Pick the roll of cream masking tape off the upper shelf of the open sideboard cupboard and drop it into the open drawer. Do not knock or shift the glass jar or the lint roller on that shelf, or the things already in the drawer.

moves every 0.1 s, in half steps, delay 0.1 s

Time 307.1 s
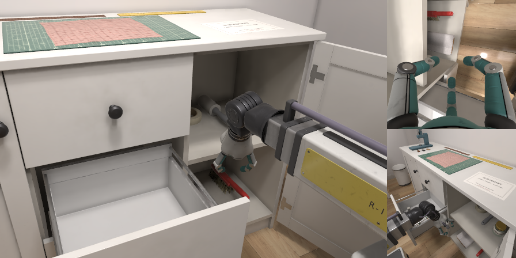C528 R533638461501590543506543410054t500465647i530518647m470518647e545583413

R461490589511492506500
R461490592511490504500
R461488592511490504500
R461488592511490504500
R460490594508490503500
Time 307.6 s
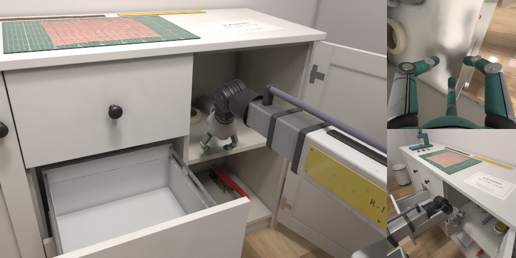C528 R522635486493585551512552415054t500465647i530518647m470518647e538583433

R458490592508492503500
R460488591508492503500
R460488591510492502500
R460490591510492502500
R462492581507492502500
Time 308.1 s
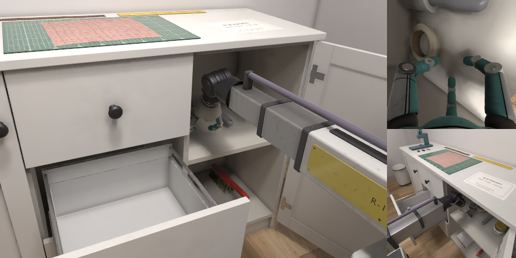C528 R512633509488582557517558420054t500465647i530518647m470518647e532582451

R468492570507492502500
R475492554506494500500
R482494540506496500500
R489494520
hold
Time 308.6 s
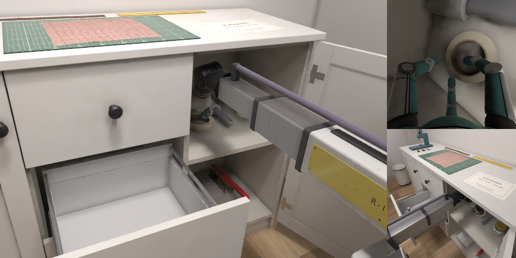C528 R504631525484578560521562425054t500465647i530518647m470518647e525583467

hold
hold
R514500485
R528500468
R538500456
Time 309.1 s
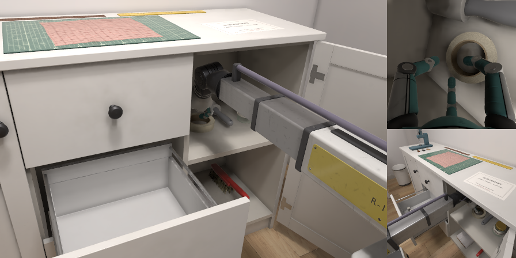C528 R507631522484578560521562425054t500465647i530518647m470518647e528583463

R543500452
R537500457
R528500468
R515500484497500500500
hold
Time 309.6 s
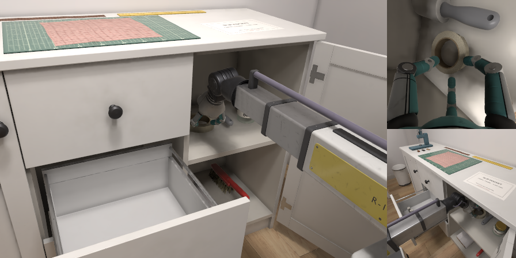C528 R516631512484579560521562424054t500465647i530518647m470518647e536583453

hold
R500502500
hold
R500506500497500500500
R500510500493500498500
R500510500492500497500
